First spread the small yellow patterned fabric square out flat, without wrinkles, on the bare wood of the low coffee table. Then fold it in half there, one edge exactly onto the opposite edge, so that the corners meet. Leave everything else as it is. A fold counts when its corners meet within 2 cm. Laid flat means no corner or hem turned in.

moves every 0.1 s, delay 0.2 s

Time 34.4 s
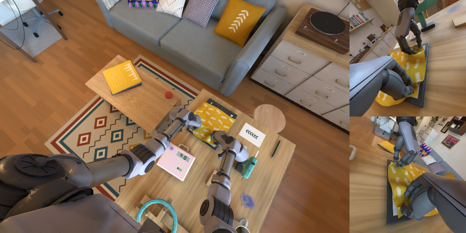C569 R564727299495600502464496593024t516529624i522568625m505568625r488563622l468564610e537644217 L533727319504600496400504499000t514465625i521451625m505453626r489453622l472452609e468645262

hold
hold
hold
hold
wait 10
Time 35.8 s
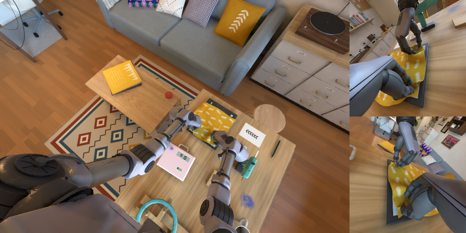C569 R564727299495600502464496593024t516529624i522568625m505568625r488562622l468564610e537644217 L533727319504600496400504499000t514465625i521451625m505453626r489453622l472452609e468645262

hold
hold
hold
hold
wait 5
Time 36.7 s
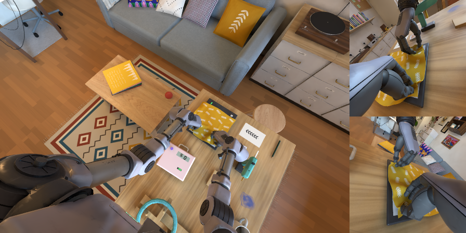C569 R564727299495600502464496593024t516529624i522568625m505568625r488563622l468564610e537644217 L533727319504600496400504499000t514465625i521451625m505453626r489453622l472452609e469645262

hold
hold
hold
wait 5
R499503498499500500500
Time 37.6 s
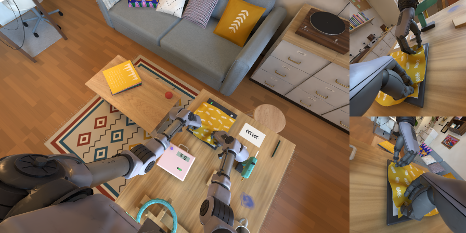C569 R564727299495600502464496593024t516529624i522568625m505568625r488563622l468564610e537644217 L533727319504600496400504499000t514465625i521451625m505453626r489453622l472452609e469645262

Rt500501500i500498500m500499500
R499504498499500500500t500506499i500495500m500497500
Rt500511497i499493499m500496499l500499500
Rt500511497i499493498m500496499r500499500l500498500
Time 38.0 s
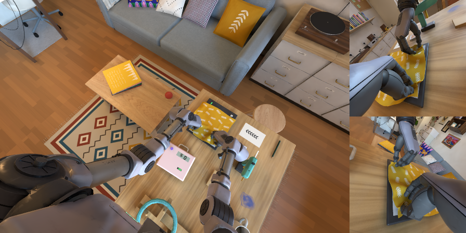C569 R565727299496600501464497593022t516530624i522567625m505567625r488562622l468564610e537644217 L533727319504600496400504499000t514465625i521451625m505453626r489453622l472452609e468645262

Ri500495499m500496500r500497500l501497500
Rt500504499
Ri500498500
Rt500502500i500498499m500499500r500498500l500498500
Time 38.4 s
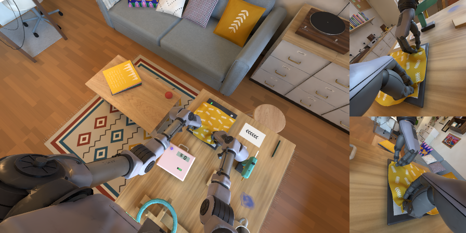C569 R564728299496600501465497593005t516541621i522559624m505562624r488561622l469561610e537644217 L533727319504600496400504499000t514465625i521451625m505453626r489453622l472452609e469645262

Rt500502500i500497499m500499500r500498500
Rt500503500m500498500r500498500l500498500
Ri500498500
Ri500498500r500498500l500498500
Rt501503499i500497500m500499501
Rr500498500l500498500
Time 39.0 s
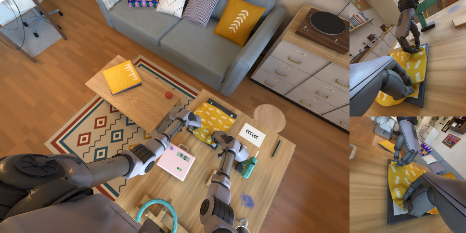C569 R564728298496600501464497593000t516543621i521557623m505559623r488557622l470558610e537644217 L533727319504600496400504499000t514465625i521451625m505453626r489453622l472452609e468645262

Rm500498500
Rt500503499i500497499r500498500
Rl500499500
Rt500504499i500497499
Ri500497499
Rm500499500l500499500
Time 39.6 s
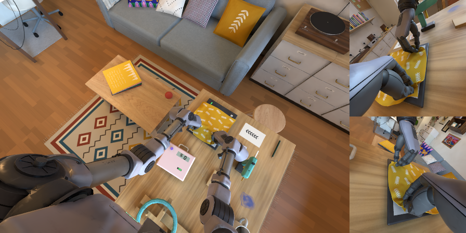C569 R564728299496600501465497593000t516545621i521556624m505557623r489554622l470556610e537644217 L533727319504600496400504499000t514465625i521451625m505453626r489453622l472452609e468645262

Ri500496499
hold
Rr500499500
Rt501504499m500498500
Rl500499500
hold
Ri500496499
Rr500499500
Rt500504498m500498500
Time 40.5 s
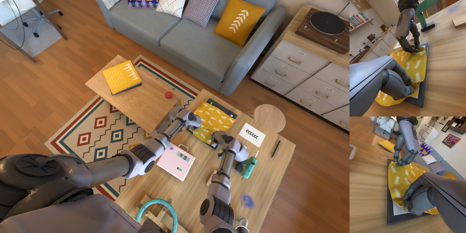C569 R564728299496600501464497593000t516545621i521554624m505556624r489553622l470554610e537644217 L533727319504600496400504499000t514465625i521451625m505453626r489453622l472452609e468645262

Rl500499500
hold
Ri500497499
hold
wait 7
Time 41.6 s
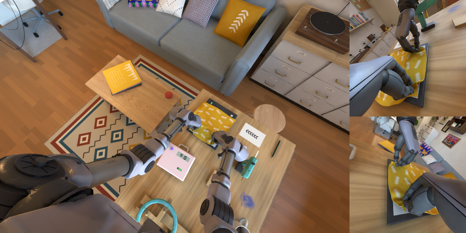C569 R564728299496600501464497593000t516545621i521553624m505555624r489552622l471553610e537644217 L533727319504600496400504499000t514465625i521451625m505453626r489453622l472452609e469645262

hold
hold
hold
hold
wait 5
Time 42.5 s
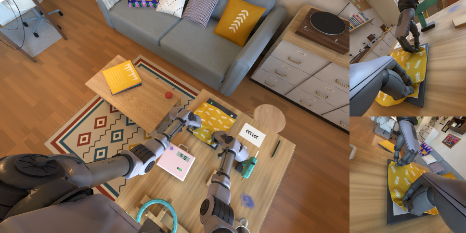C569 R564728299496600501464497593000t516545621i521553624m505555624r489552622l471553610e537644217 L533727319504600496400504499000t514465625i521451625m505453626r489453622l472452609e469645262

hold
hold
hold
hold
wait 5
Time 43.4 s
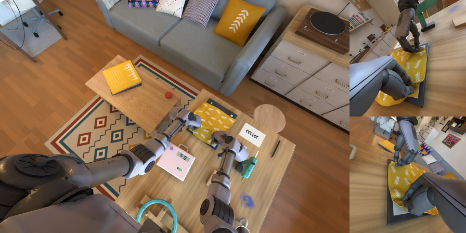C569 R564728299496600501464497593000t516545621i521553624m505555624r489552622l471553610e537644217 L533727319504600496400504499000t514465625i521451625m505453626r489453622l472452609e469645262

hold
hold
hold
hold
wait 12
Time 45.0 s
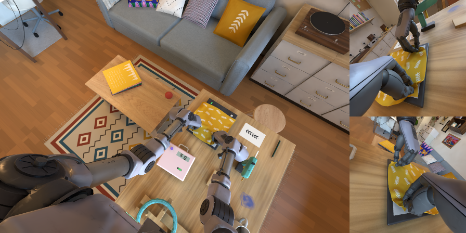C569 R564728299496600501464497593000t516545621i521553624m505555624r489552622l471553610e537644217 L533727319504600496400504499000t514465625i521451625m505453626r489453622l472452609e469645262

hold
hold
hold
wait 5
R499498498
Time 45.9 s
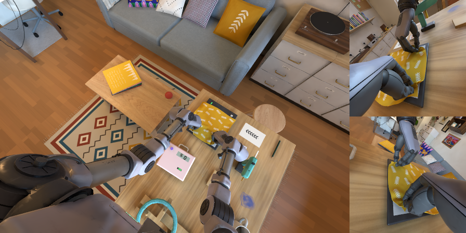C569 R564728299496600501464497593000t516545621i521553624m505555624r489552622l471553610e537644217 L533727319504600496400504499000t514465625i521451625m505453626r489453622l472452609e469645262

R499493498
R499488498501500500500
R500486499503500501500
R500491499
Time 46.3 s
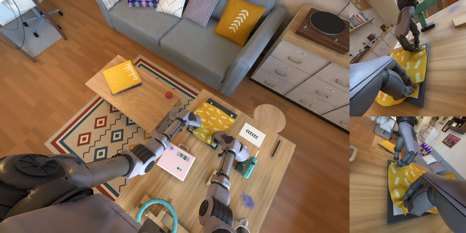C569 R564726298496600501464497593000t515544621i521554624m505555624r489552622l471553610e536644217 L533727319504600496400504499000t514465625i521451625m505453626r489453622l472452609e469644262

hold
hold
hold
hold
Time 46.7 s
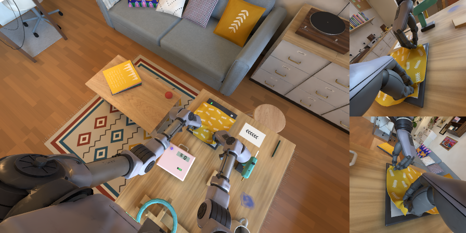C569 R564722298495600504465495593000t515545621i521554624m505555624r489552622l471553610e535645214 L533727319504600496400504499000t514465625i521451625m505453626r489453622l472452609e469644262

hold
hold
hold
hold
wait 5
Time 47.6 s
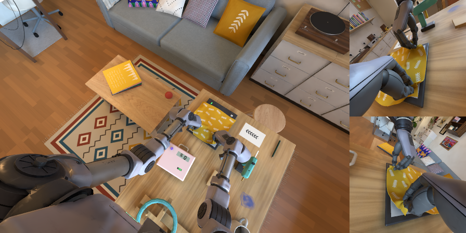C569 R564723298495600504465495593000t515545621i521554624m505555624r489552622l471553610e535645214 L533727319504600496400504499000t514465625i521451625m505453626r489453622l472452609e469644262

hold
hold
hold
hold
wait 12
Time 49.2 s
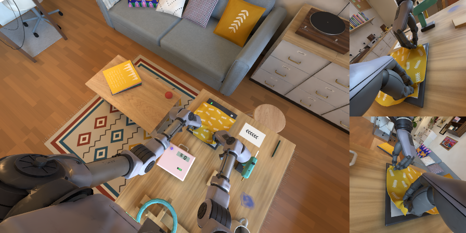C569 R564723298495600504465495593000t515545621i521554624m505555624r489552622l471553610e535645214 L533727319504600496400504499000t514465625i521451625m505453626r489453622l472452609e469644262

hold
hold
hold
hold
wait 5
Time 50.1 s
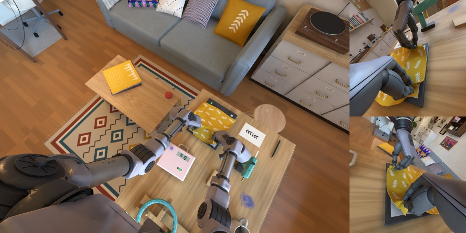C569 R564723298495600504465495593000t515545621i521554624m505555624r489552622l471553610e535645214 L533727319504600496400504499000t514465625i521451625m505453626r489453622l472452609e469644262

hold
hold
hold
hold
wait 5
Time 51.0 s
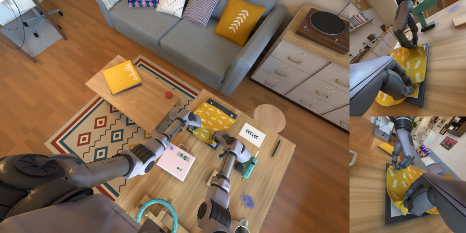C569 R564723298495600504465495593000t515545621i521554624m505555624r489552622l471553610e535645214 L533727319504600496400504499000t514465625i521451625m505453626r489453622l472452609e469644262

hold
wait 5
R503491504501500501500t501507498i500496498m500498499 L502492503500499499500t503481494i499510496m500505497
R507482509503501501500i500495498 L505480509500499497500t503480493i499511496
R512473515504502502500t501508497 L511467517500498495500
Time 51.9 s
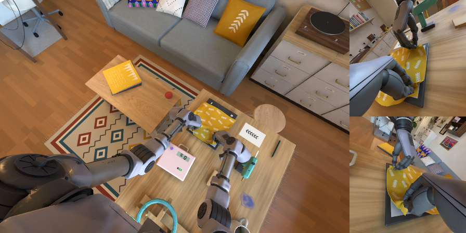C569 R564722298495600504465495593000t515545621i521554624m505555624r489552622l471553610e535645214 L533727319504600496400504499000t514465625i521451625m505453626r489453622l472452609e469644262

R515469519505502502500m500497499r500499500 L513460522499497494500
R517466521505502502500i500494498 L515458523499496494500m500506497
R517464522505503503500 L515458524499496494500t503479493
R517464523505503503500 L516459524500497494500
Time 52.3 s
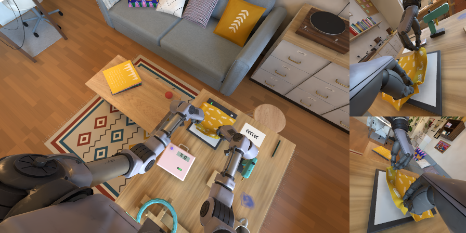C569 R569711305492599510467488594000t515545621i521554624m505556624r489552622l471553610e537645216 L537713326511599496401511495000t514465625i521451625m505453626r489453622l472452609e468644263

R518464524506503502500 L516459526500496493500
R519463525506504502500l500499500 L517459527500495493500
R519464526506505502500 L517460528501495494500
R520464527505506501500 L519461528501495495500i499511495
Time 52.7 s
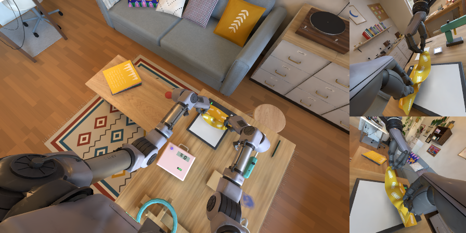C569 R577696315490598518472480594000t515545621i521554624m505556624r489551622l471553610e542642221 L544695337521598497403520489000t514465625i521451625m505453626r489453622l472452609e470642268

R520464527505506501500 L519462529501494495500
R520464528506505501500 L519464529501494494500
R521464528506505501500 L519464530502494494500i499512495
R521464529506505501500 L520465530502495495500
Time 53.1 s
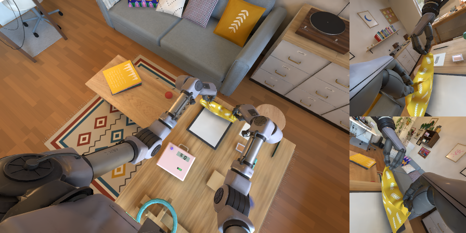C569 R585680327489596526480472594000t515545621i521554624m505556624r489551622l471552610e548637227 L552679349528596500406528482000t514464625i521450625m505452626r489453622l472452609e475637276

R520465530505506501500 L520466530501495495500
R520467530505505500500 L519468530501495495500
R519468528505505500500 L518471528501495495500
R517474523504504500500 L516477523501496496500
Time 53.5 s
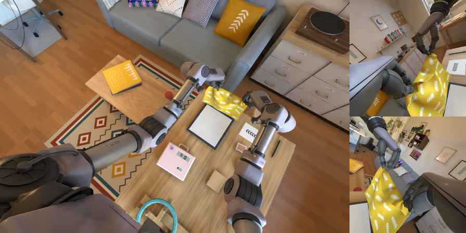C569 R593665340490593534488465593000t515545621i521554624m505556625r489551622l471552610e555629235 L560664362535593504410535476000t514464625i521450625m505452626r489453622l472452609e480628285

R513480517503503501500 L512483518501497497500
R507489510502502500500 L506490510501498498500
L502496503
hold
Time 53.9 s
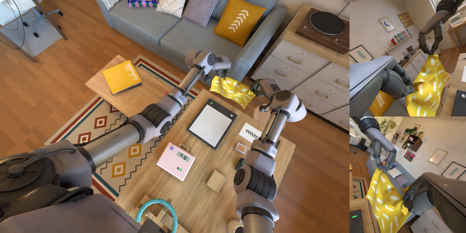C569 R600655349491591540492460591000t515545621i521554624m505556625r489551622l471552610e560619242 L567655371540591507413540472000t514464625i521450625m505452626r489453622l472452609e484619293

hold
hold
hold
hold
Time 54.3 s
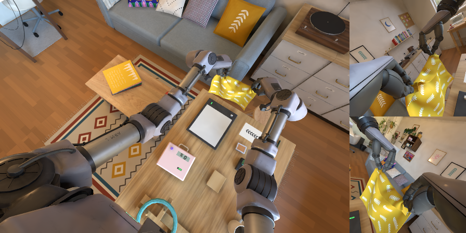C569 R600655349492591540493459591000t515545621i521554624m505556625r489551622l471552610e561618243 L567655371540591508413541471000t514464625i521450625m505452626r489453622l472452609e484618294

hold
hold
hold
hold
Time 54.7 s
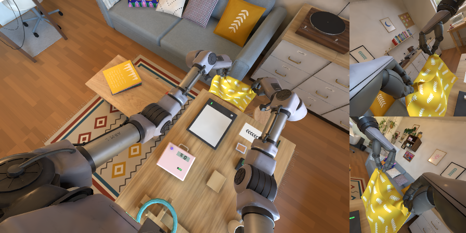C569 R600655349492591540493459591000t515545621i521554624m505556625r489551622l471552610e561618243 L567655371540591508413541471000t514464625i521450625m505452626r489453622l472452609e484618294

hold
hold
hold
hold
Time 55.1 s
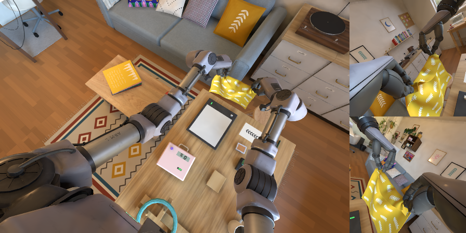C569 R600655349492591540493459591000t515545621i521554624m505556625r489551622l471552610e561618243 L567655371540591508413541471000t514464625i521450625m505452626r489453622l472452609e484618294

hold
hold
hold
B500503499
